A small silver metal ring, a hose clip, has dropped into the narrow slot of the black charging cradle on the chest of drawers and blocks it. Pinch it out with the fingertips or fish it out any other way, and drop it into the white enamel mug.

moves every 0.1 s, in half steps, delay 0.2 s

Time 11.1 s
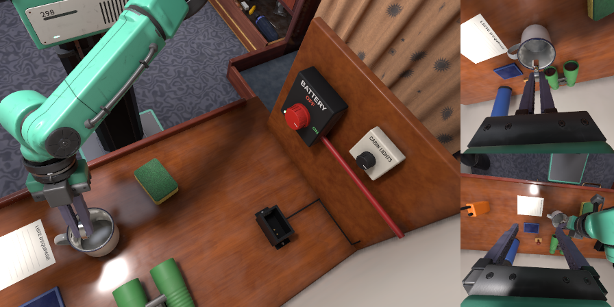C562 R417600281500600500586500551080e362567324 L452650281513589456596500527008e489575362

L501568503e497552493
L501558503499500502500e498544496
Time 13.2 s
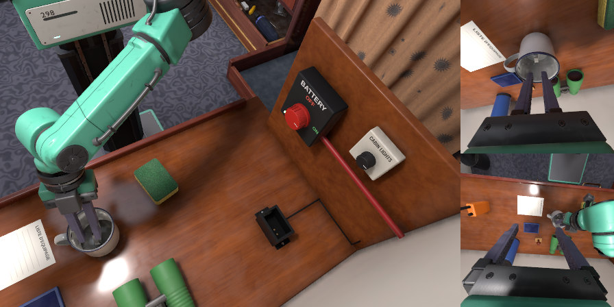C562 R417600281500600500586500551080e362567324 L452659282512589456596501528017e491583360

L499446513500500500540
L500480507501500498523
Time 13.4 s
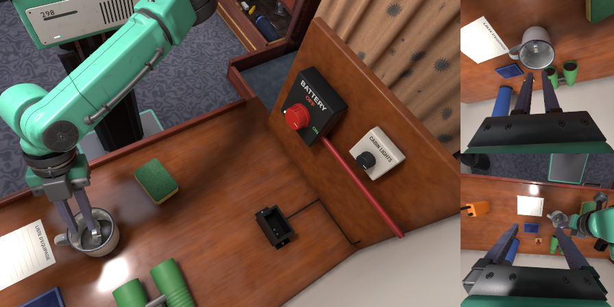C562 R417600281500600500586500551080e362567324 L452645283512589456596501527031e493576362

hold
L501500503500500500500
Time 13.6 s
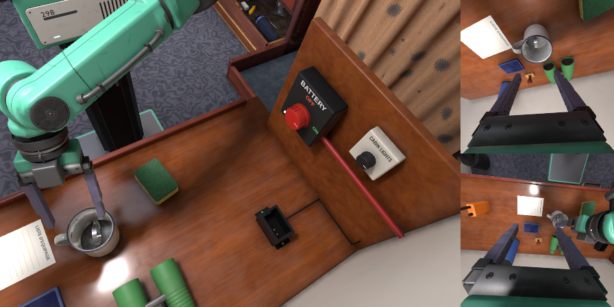C562 R417600281500600500586500551080e362567324 L451638285512589456596501527071e494573363

L501500503
hold
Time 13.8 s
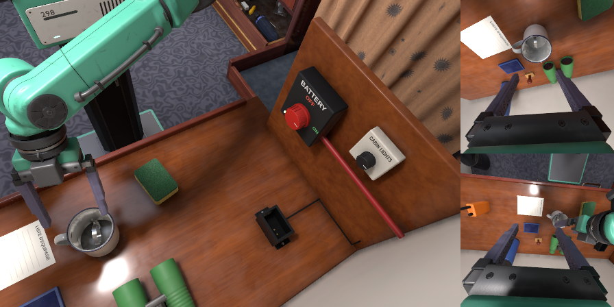C562 R417600281500600500586500551080e362567324 L451638285512589456596500527080e493573363

hold
hold
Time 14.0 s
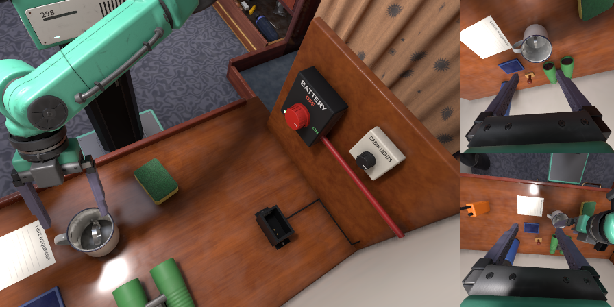C562 R417600281500600500586500551080e362567324 L451638285512589456596500527080e493573363

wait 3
L501498506
hold
L502496504
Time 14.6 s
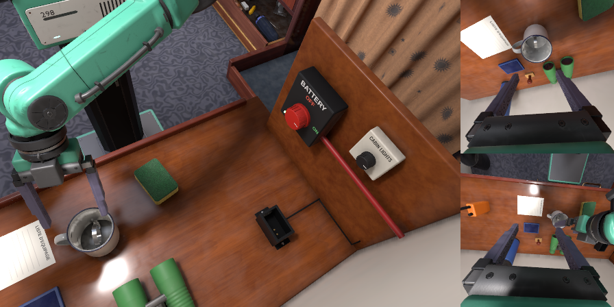C562 R417600281500600500586500551080e362567324 L451638285512589456596500527080e493573363

hold
hold
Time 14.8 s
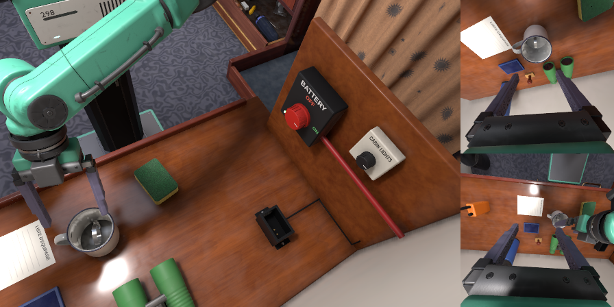C562 R417600281500600500586500551080e362567324 L451638285512589456596500527080e493573363

hold
hold
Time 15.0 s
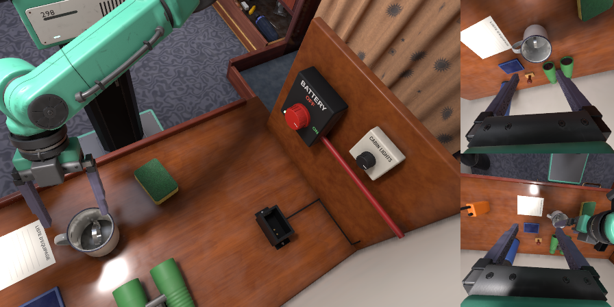C562 R417600281500600500586500551080e362567324 L452638285512589456596500527080e493573363

hold
hold
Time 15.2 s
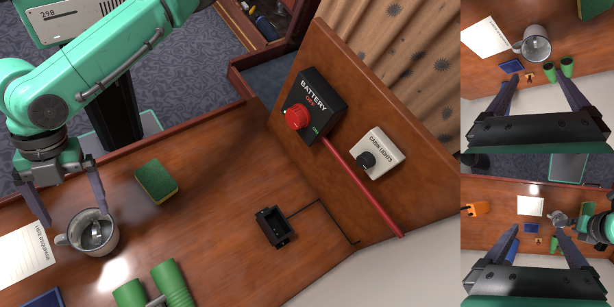C562 R417600281500600500586500551080e362567324 L452638285512589456596500527080e493573363

hold
hold
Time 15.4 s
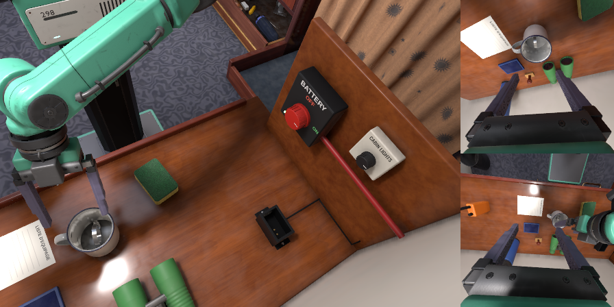C562 R417600281500600500586500551080e362567324 L452638285512589456596500527080e493573363

hold
hold
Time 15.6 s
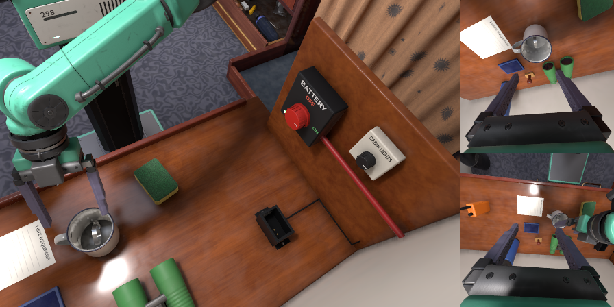C562 R417600281500600500586500551080e362567324 L452638285512589456596500527080e493573363

done
